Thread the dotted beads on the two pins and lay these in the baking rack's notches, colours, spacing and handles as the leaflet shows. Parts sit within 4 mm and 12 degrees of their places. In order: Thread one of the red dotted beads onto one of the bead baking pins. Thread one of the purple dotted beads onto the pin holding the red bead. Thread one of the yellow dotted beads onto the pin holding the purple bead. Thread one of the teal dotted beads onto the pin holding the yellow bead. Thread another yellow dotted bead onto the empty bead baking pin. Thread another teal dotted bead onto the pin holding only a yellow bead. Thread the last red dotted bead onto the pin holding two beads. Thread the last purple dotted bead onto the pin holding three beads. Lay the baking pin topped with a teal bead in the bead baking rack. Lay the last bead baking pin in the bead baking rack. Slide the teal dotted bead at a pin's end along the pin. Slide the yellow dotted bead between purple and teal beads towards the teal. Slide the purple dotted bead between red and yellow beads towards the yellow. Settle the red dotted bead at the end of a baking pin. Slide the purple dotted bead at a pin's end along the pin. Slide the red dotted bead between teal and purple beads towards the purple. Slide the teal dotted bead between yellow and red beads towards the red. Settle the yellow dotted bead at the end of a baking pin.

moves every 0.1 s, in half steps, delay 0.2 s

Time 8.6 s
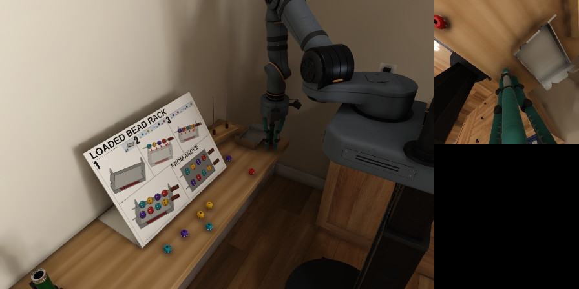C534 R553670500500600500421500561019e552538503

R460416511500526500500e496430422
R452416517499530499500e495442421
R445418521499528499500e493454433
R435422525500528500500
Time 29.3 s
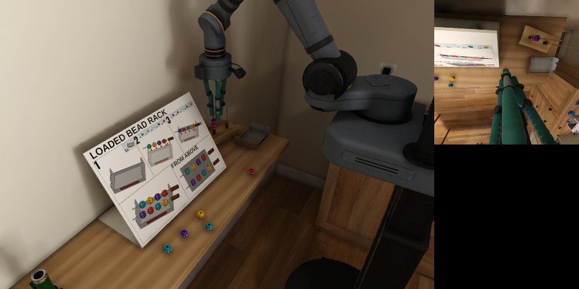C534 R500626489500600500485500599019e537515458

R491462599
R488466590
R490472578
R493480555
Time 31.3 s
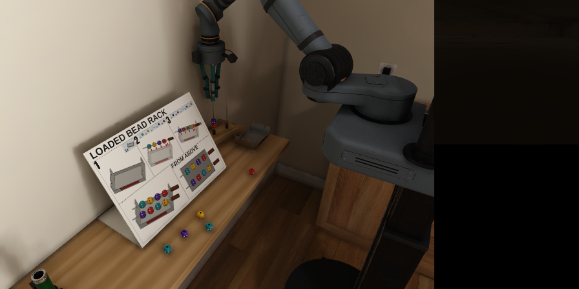C534 R497630521500600500485500599019e534526483

R497572500
R499550501
R501532499501500501516
R501514499
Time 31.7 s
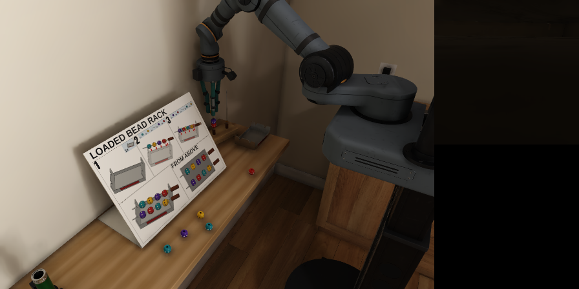C534 R497645521500600499485501599019e530534486

hold
hold
hold
hold
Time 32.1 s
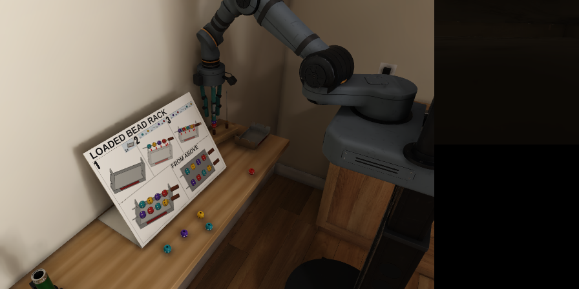C534 R497648521500600500485500599036e529536487

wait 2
R500488500
R500474500
R500450500
R501430499
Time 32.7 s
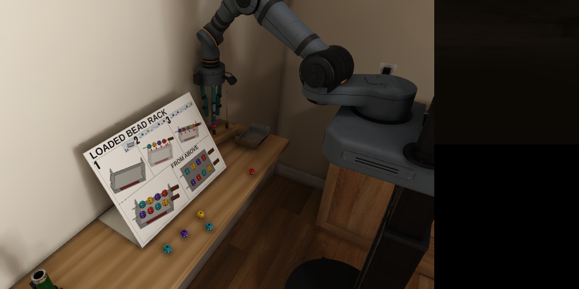C534 R497647521499600500485500599036e529536486

R501410499
R501404490499500499500
R507424459
R513452425
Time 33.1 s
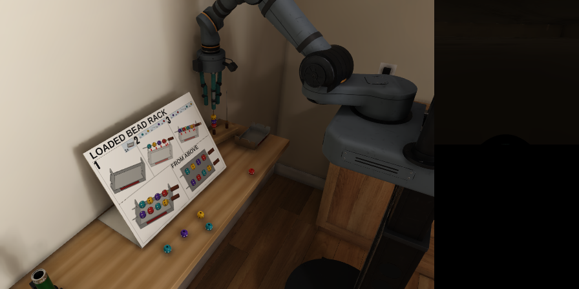C534 R497632521499600500485499599036e533528483

R518478401
R518494393
R515504390
R512510393
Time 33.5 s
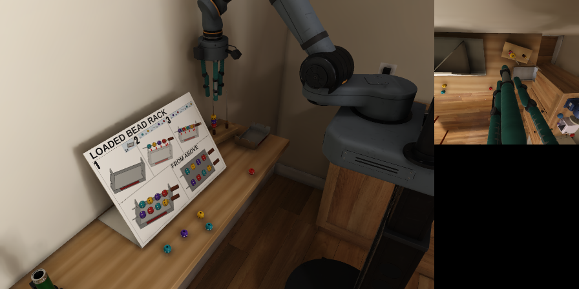C534 R500621507499600500485500599036e538517471

R508518394
R502524394
R498532398
R495538401
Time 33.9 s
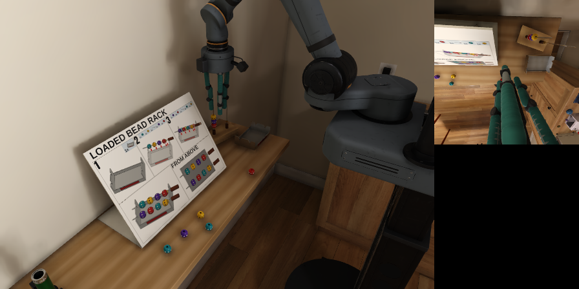C534 R502623484499600500485500599036e540512455

R491544402e479514442
R489546404
R488548402
R485548405
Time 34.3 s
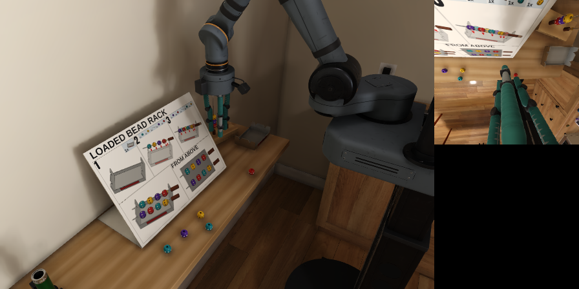C534 R501631462500600500485500599036e537513442

R485548408
R485550408
R485552405
R484552407
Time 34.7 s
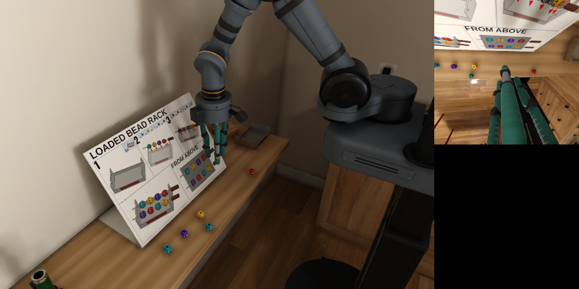C534 R498642441500600500485500599036e530518431

R482550408
R484550409
R486546418
R488540431
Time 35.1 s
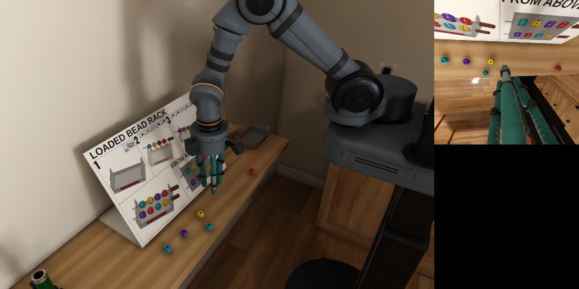C534 R495653421501600500485500599036e523527418

R490526453
R495516472
R496506487
R499502496
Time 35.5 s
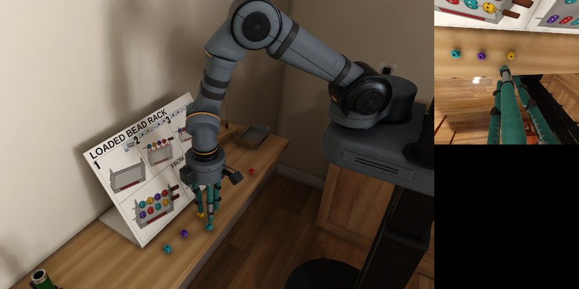C534 R493662406501600500485500599036e519534407

hold
hold
R500510500
R500524500
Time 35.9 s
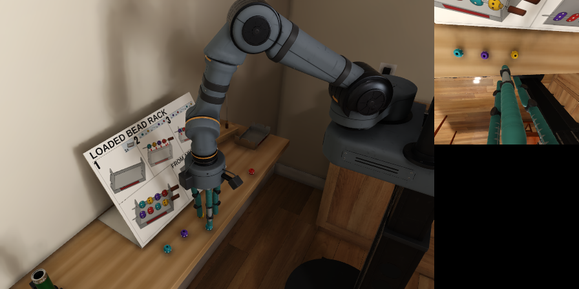C534 R492663404500600500485500599036e519535405

R499536501
R500544500
R500540500
R499528499
